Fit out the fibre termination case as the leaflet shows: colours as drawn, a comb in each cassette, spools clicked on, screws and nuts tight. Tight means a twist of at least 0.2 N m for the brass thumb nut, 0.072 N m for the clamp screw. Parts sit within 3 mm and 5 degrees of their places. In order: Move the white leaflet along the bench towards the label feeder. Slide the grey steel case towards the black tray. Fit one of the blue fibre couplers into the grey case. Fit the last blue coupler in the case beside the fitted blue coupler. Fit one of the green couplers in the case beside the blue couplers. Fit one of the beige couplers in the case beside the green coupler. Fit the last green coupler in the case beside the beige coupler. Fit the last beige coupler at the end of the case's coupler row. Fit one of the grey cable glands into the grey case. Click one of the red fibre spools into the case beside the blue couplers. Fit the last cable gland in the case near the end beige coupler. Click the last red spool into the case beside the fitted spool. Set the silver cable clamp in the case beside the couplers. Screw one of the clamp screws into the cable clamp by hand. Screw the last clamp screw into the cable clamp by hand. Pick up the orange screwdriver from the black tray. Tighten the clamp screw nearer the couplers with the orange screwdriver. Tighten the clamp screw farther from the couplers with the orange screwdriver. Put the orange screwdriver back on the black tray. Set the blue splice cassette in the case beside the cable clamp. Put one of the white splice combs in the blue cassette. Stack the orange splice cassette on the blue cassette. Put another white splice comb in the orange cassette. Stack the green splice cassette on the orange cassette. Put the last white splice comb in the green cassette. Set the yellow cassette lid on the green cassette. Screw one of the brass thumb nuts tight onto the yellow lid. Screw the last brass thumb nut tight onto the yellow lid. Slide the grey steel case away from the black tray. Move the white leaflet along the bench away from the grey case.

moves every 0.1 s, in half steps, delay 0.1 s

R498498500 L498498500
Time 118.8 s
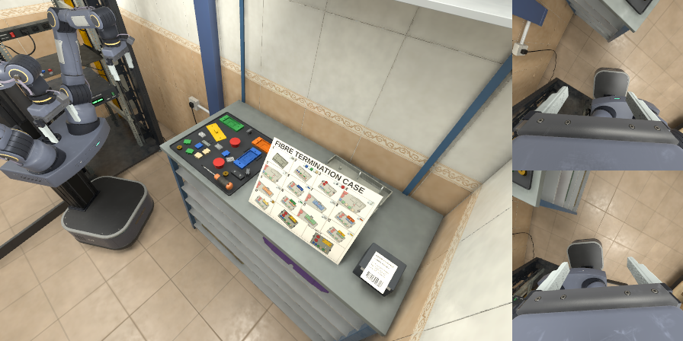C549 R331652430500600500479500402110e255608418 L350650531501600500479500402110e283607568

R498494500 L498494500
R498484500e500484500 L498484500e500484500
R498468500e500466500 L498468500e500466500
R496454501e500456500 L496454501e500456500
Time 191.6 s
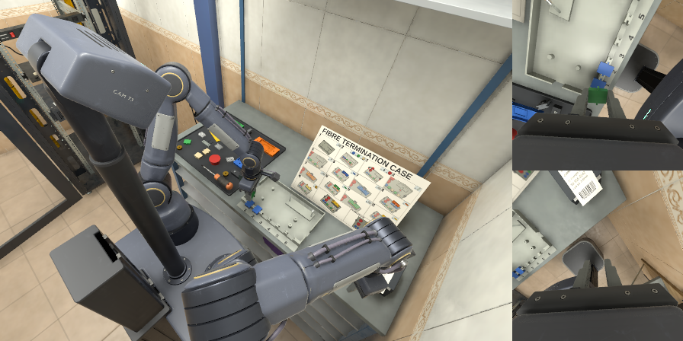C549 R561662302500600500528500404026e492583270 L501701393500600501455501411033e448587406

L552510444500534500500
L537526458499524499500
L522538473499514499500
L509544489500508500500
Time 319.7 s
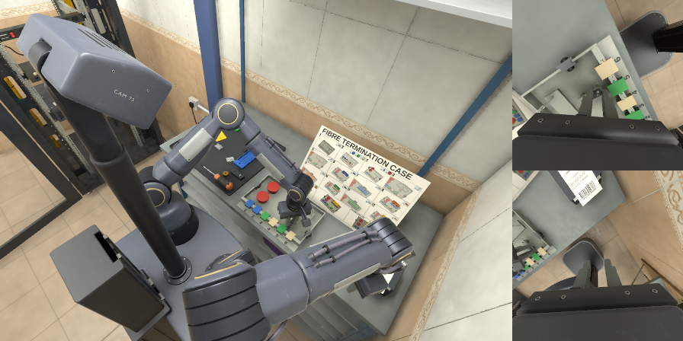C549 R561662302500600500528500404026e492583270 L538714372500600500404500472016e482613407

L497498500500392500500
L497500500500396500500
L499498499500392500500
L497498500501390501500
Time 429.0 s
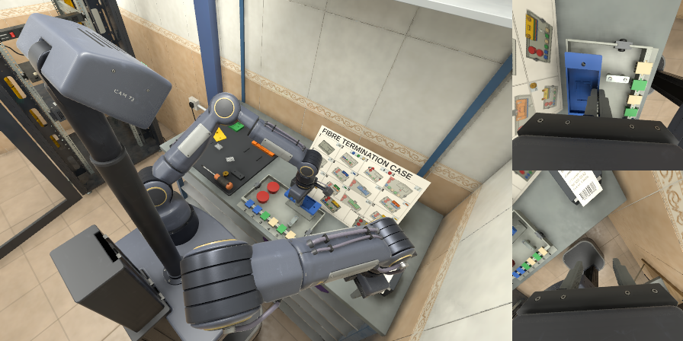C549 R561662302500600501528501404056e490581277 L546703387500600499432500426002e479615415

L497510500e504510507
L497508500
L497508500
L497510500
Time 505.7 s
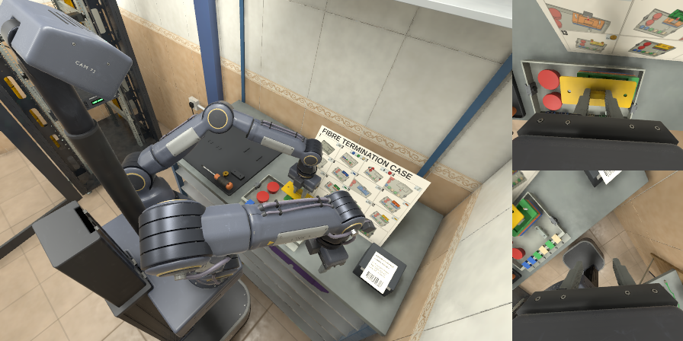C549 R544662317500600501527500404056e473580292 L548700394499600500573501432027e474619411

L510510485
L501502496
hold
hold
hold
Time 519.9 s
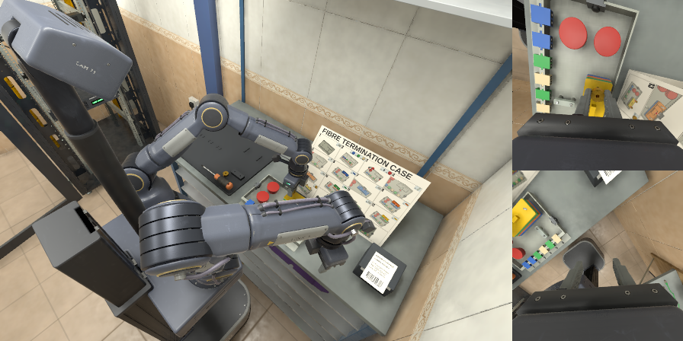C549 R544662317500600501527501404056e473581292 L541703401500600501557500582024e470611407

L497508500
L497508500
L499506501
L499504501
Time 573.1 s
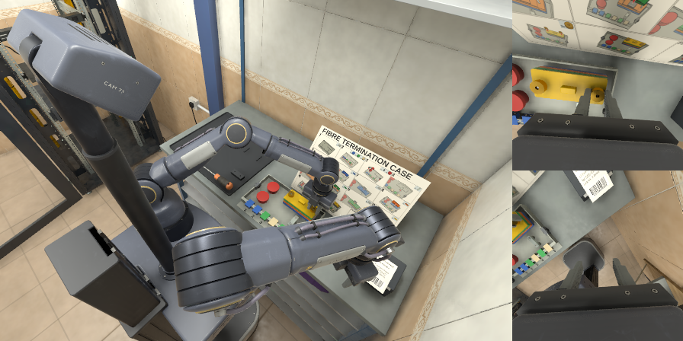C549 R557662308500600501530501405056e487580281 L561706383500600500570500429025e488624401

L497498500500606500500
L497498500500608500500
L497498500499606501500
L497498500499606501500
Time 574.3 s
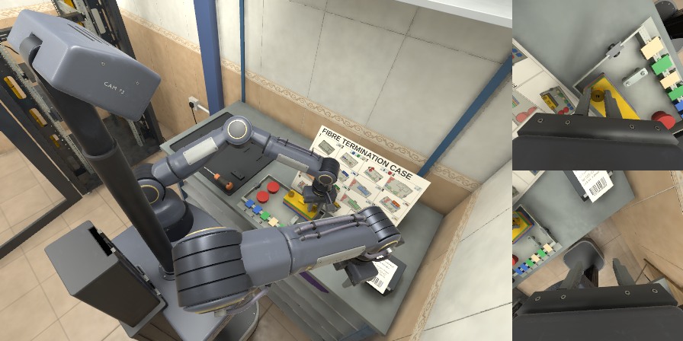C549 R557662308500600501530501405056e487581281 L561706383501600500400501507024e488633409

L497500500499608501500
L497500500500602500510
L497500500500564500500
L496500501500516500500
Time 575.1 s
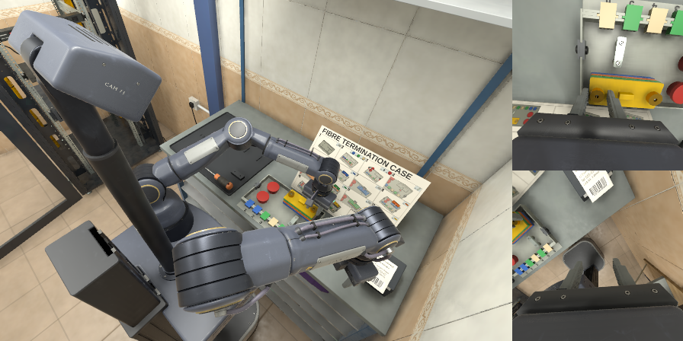C549 R557662308500600501530500405056e487581281 L561707383500600500420500560034e488636411

L499498499501394499500e500490492
L497498500500394500500
L497498500500392500500
L496496498500392500500
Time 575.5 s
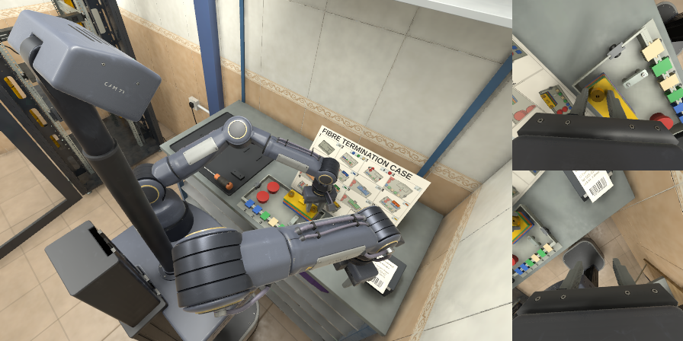C549 R557662308500600501530501405056e487581281 L561707383500600500401500483034e488633409

L496496498500392500500e499488490
L497498500500394500500
L497498500500394500500
L497498500501392499500
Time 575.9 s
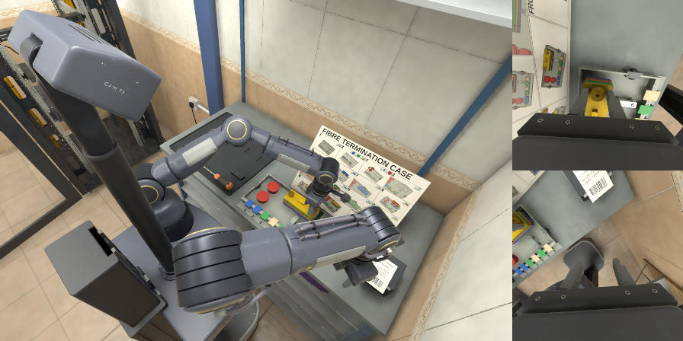C549 R557662308500600501530501405056e487581281 L560707383500600500444500417034e488629407

L497498500501392499500e500490489
L499498499500392500500
L499498499500392500500
L497498500500392500500
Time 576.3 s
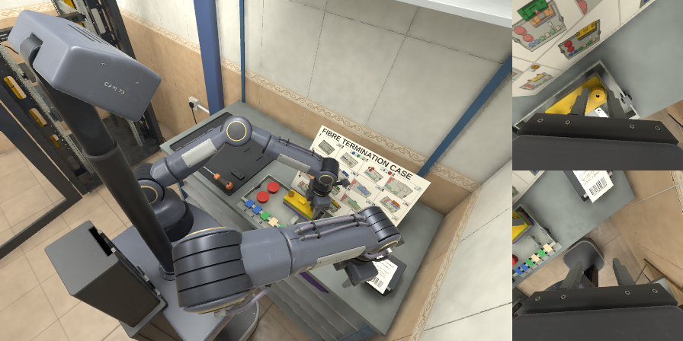C549 R557662308500600501530501405056e487581281 L561706383500600500521500402034e488627404

L497498500500394500500
L497498500501394499500
L497498500501390499500e501490486
L496498498500392500500
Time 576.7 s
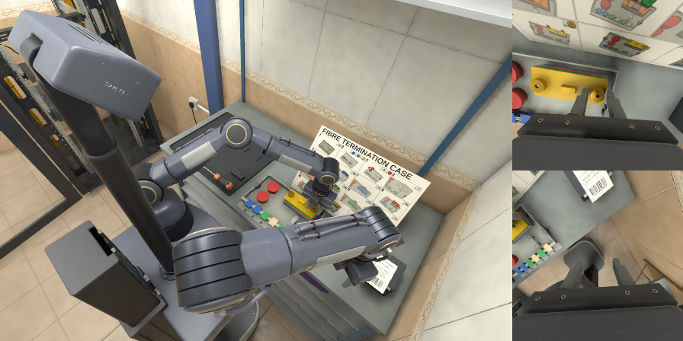C549 R557662308500600501530500405056e487581281 L561706383500600500585500447034e488624399

L497498500500394500500
L499498499501394499500
L499498499501394499500
L497498500500394500500
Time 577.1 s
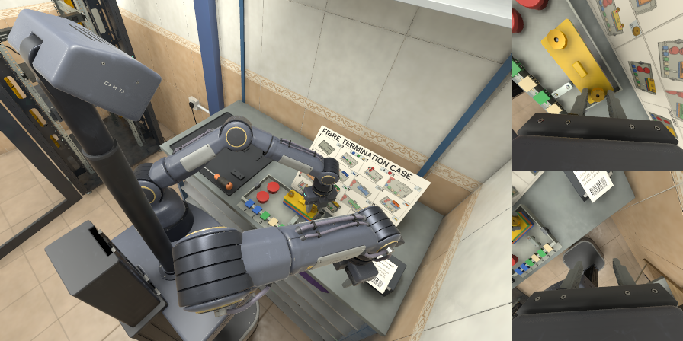C549 R557662308500600501530500405056e487580281 L561706383500600500597500526034e488621395

L497498503500392500500e499494484
L499498501501398499500
L497498500501438499500
L497498500500480500480
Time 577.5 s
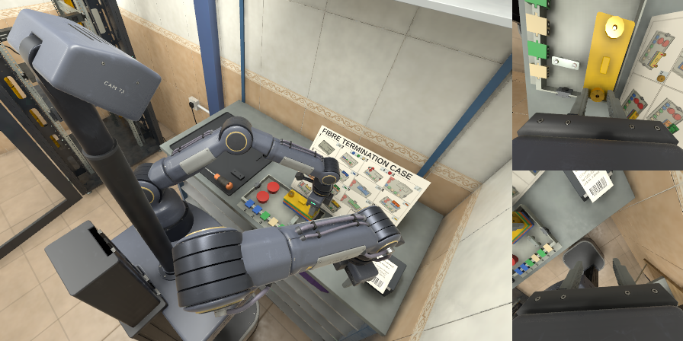C549 R557662308500600501530500405056e487580281 L561706383500600500549500587034e488620391

L497498500
hold
hold
hold
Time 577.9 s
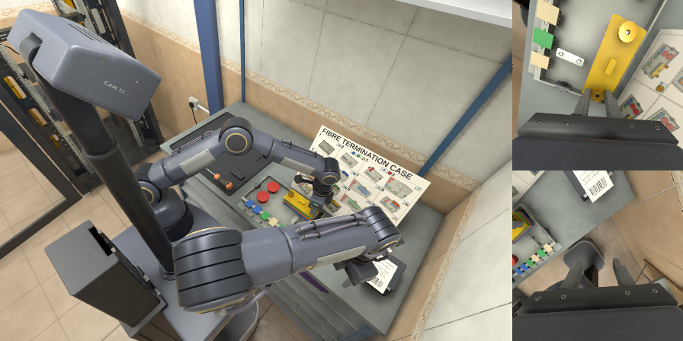C549 R557662308500600501530501405056e487580281 L561706383500600500541500591025e488620390

hold
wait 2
L497498500500546497500
L497498500499590499500
L497498500500604500500
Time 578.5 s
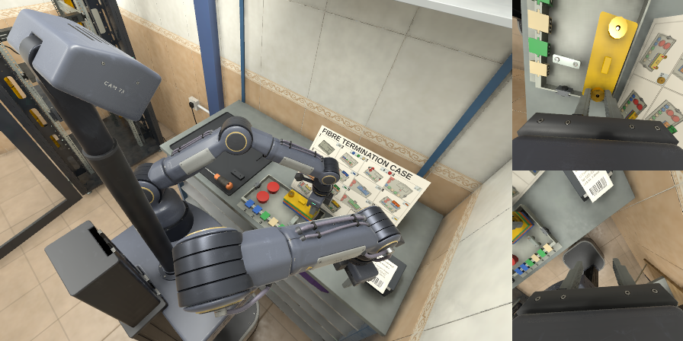C549 R557662308500600501530501405056e487580281 L561706383500600500561500579024e488620391

L497498500500608500500e502514526
L497498500500608500500
L497498500500606500500
L497498500499608501500
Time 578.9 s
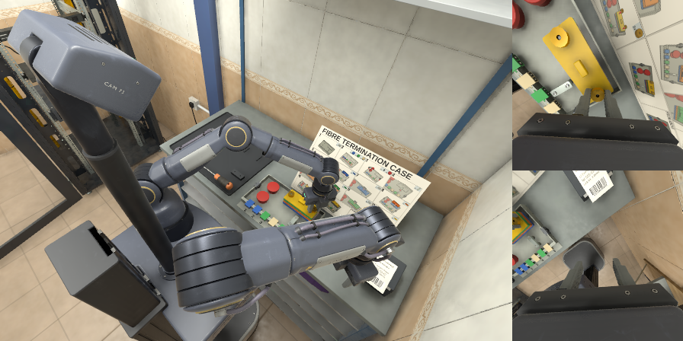C549 R557662308500600501530501405056e487581281 L561706383500600501599499510024e488622396

L497498500499606501500
L497498500499608501500
L497498500499608501500e502518523
L497500500500608500500
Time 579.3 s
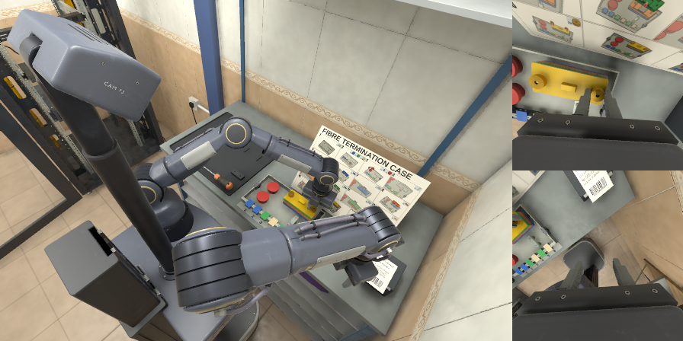C549 R557662308500600501530501405056e487581281 L561706383501600500577500436024e488624400

L497500500500610500500
L497500500500608500500
L497500500500608500500
L497500500500608500500
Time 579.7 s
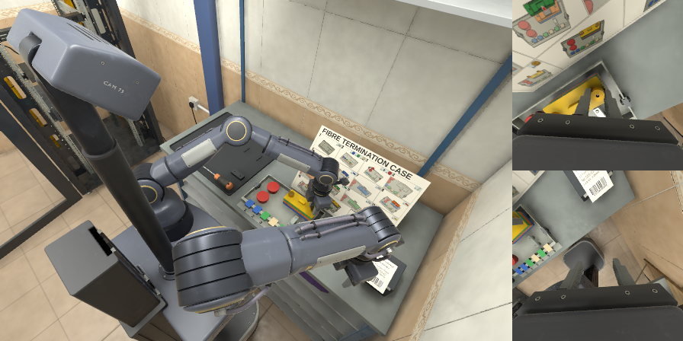C549 R557662308500600501530501405056e487580282 L561706383501600500508500400024e488626404

L497500500500610500500e502522517
L497500500499606501500
L497500500499608501500
L497500500500608500500
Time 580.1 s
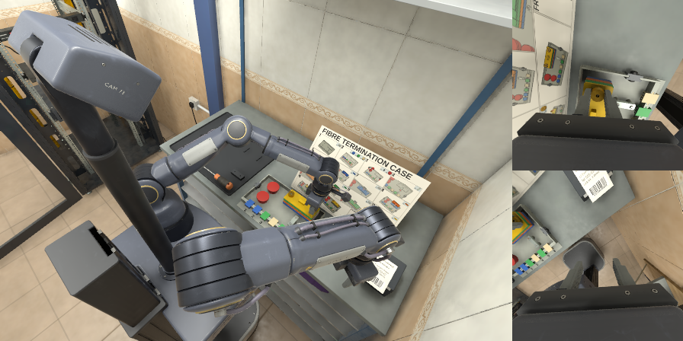C549 R557662308500600501530501405056e487581281 L561706383500600500433500426024e488630407

L497500500500606500500
L497500500500606500500
L497500500499608501500e502520511
L497500500499608501500
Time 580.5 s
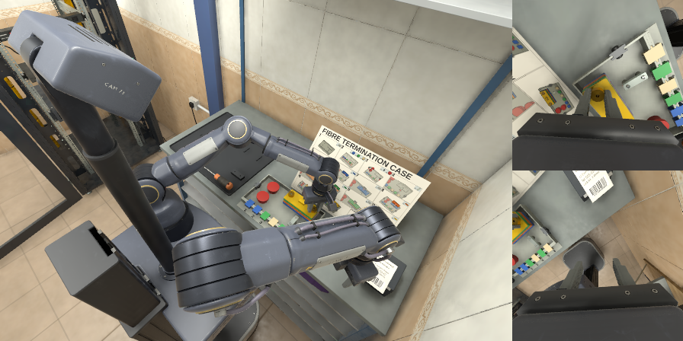C549 R557662308500600501530501405056e487581281 L561706383501600500400501497024e488632409

L497500500500608500500
L497500500500606500500
L497500500500600500510e504518507
L497500500500564500500
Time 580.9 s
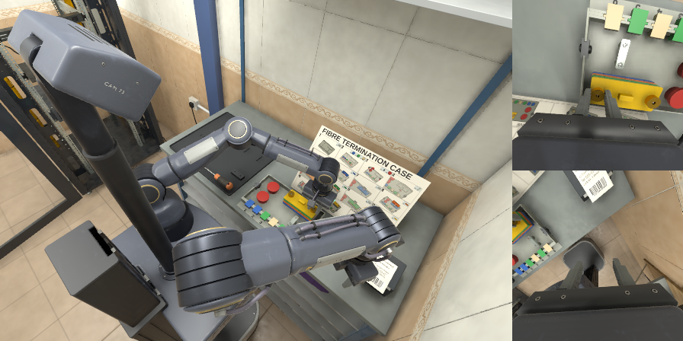C549 R557662308500600501530501405056e487581281 L561707383501600500428500569024e488635411

L497500500500518500500
L496500501500460500500
L496500501500416500500
L497498500500396500500
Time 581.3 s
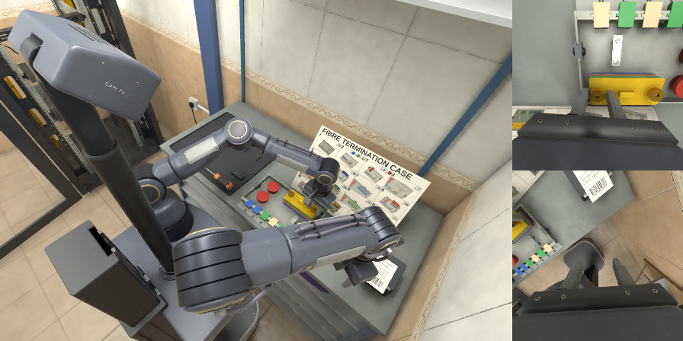C549 R557662308500600501530501405056e487581281 L561707383501600500426500567034e488636412

L497496500500394500500
L497496500500394500500e500490492
L497498500500390500500
L497498500500390500500
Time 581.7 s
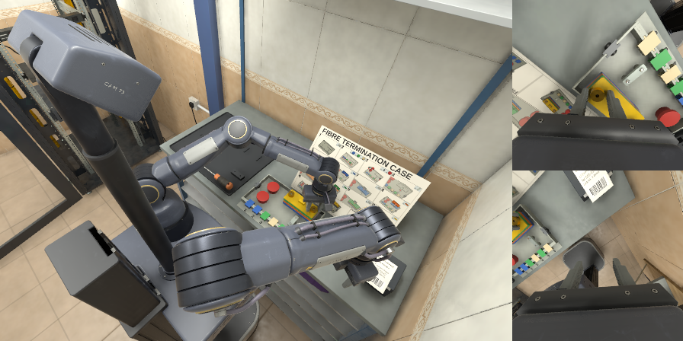C549 R557662308500600501530501405056e487581281 L561707383500600500400500494034e488633410

L496496498501392499500e502488490
L496498498500394500500
L497500500500392500500
L497498500500390500500
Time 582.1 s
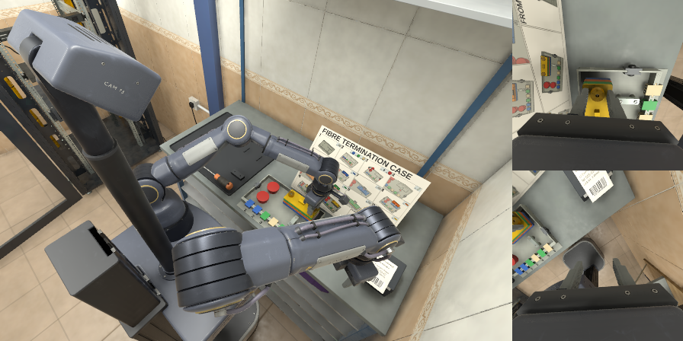C549 R557662308500600501530501405056e487581281 L560707383500600500435500424034e488630408

L499498499500390500500
L497498500500394500500e502492487
L497498500501394499500
L497498497501392499500
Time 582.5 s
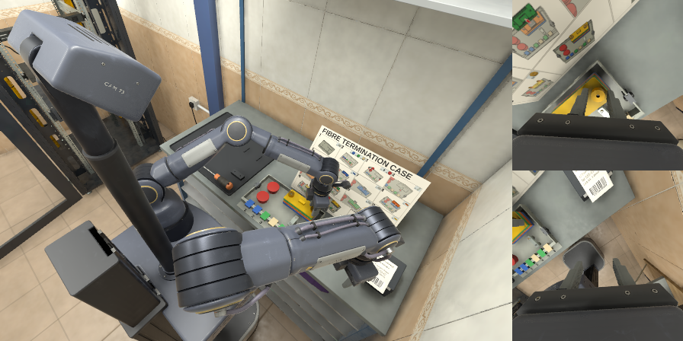C549 R557662308500600501530501405056e487581281 L560707383500600500511500401034e488627405

L497498497500392500500
L497498500500392500500e502492487
L499498501500392500500
L499498501500394500500
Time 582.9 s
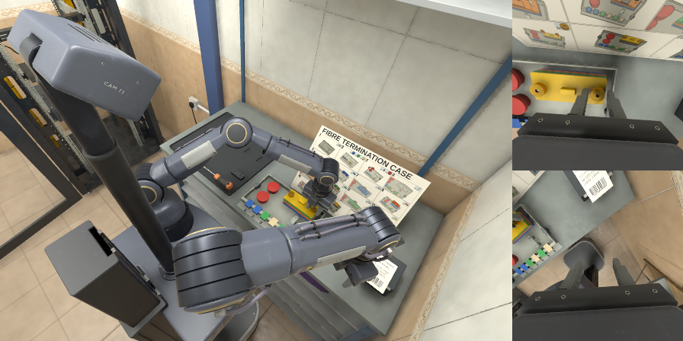C549 R557662308500600501530501405056e487580281 L560707382500600500580500439034e488625401

L497498500501392499500
L497498500501392499500
L497498500500394500500
L497498500500392500500e501494483
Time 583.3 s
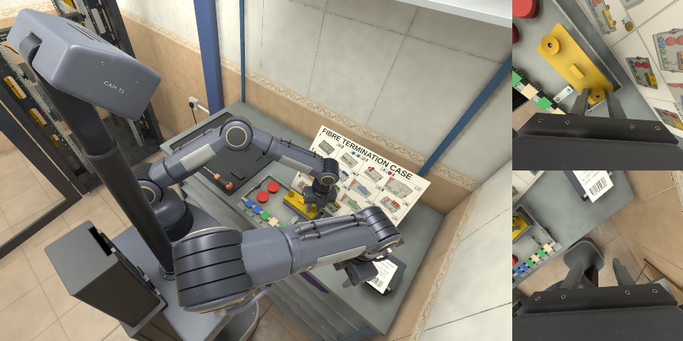C549 R557662308500600501530501405056e487580281 L561707383500600500599500515034e488622397

L497498500501392499500
L497498500501394499500
L497498500501400499500
L499498501500436500500
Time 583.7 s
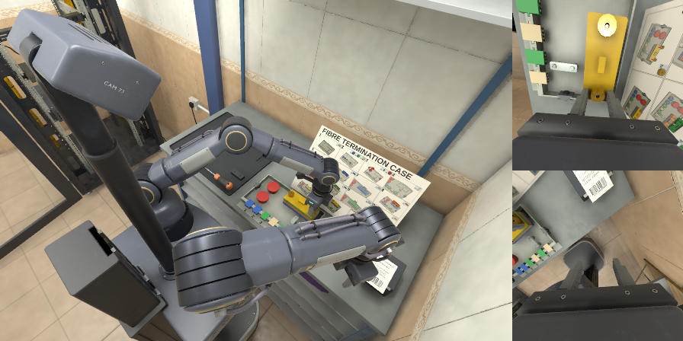C549 R557662308500600501530500405056e487580281 L561707383500600500557500582034e488620392

L497498500500480500480
L497498500
hold
hold
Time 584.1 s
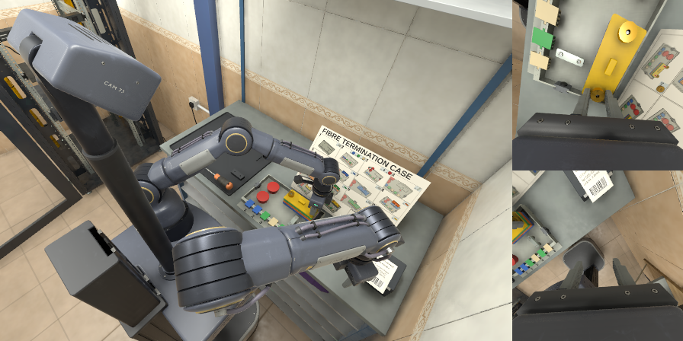C549 R557662308500600501530501405056e487580281 L561707383500600500541500591024e488619390

hold
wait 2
L497498500499546499500
L497498500499590499500e500510527
L497498500500606500500
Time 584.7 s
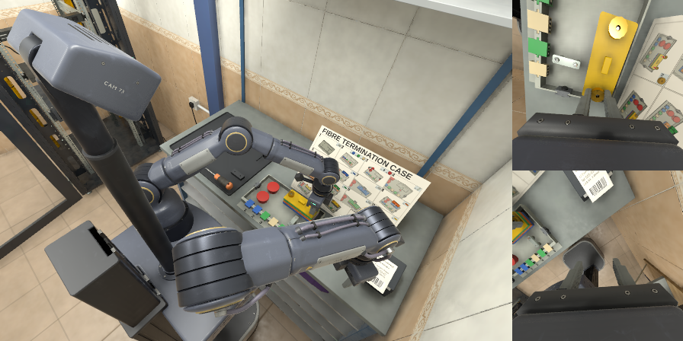C549 R557662308500600501530501405056e487580281 L561707383500600500561500579023e488620391

L497498500500608500500
L497498500499608501500
L497498500499606501500
L497498500499608501500
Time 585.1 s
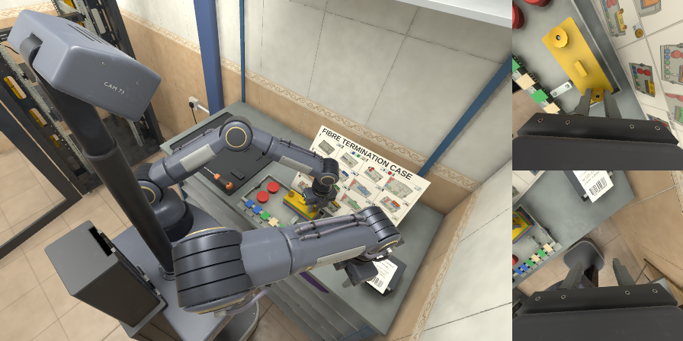C549 R557662308500600501530501405056e487581281 L561707383500600501598499521023e488622396

L497498500499606501500e501516524
L497498500499606501500
L497498500499606501500
L497498500499608501500
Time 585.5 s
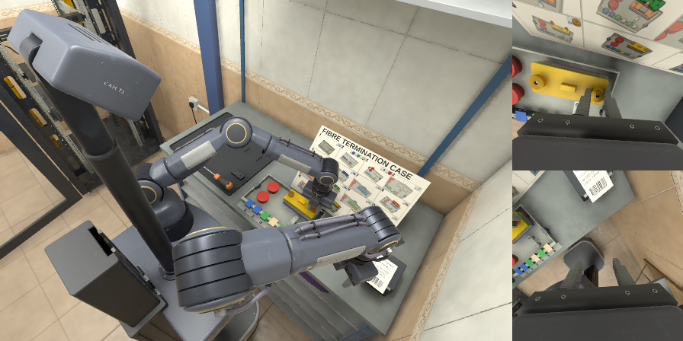C549 R557662308500600501530501405056e487580281 L561707383501600500583500444023e488624401

L497500500499608501500
L497500500500608500500e502518517
L497500500500608500500
L496500501500608500500
